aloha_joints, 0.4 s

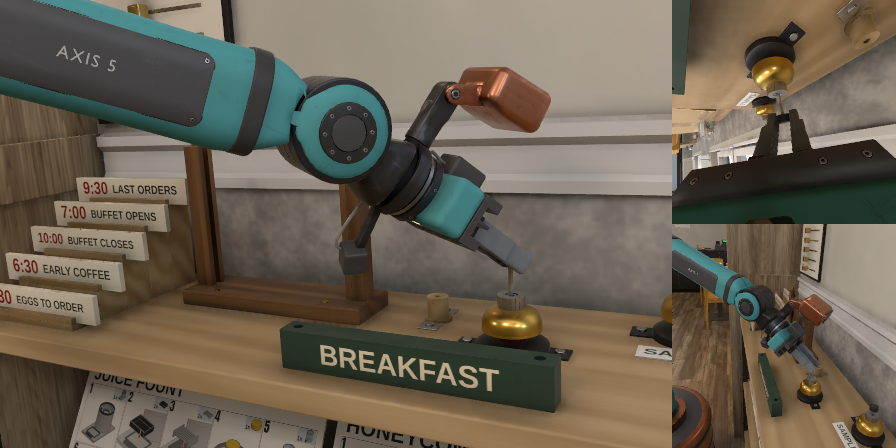R joints 24 -3 113 3 18 -2, 721 -296 956, 72 -31 -62, 41 91 2, 16. Camera 151 -645 1129, 68 70 -20, 71 -71 -7
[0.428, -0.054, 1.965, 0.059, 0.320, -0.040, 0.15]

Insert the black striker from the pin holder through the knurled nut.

[0.429, -0.047, 1.984, 0.069, 0.295, -0.051, 0.00]
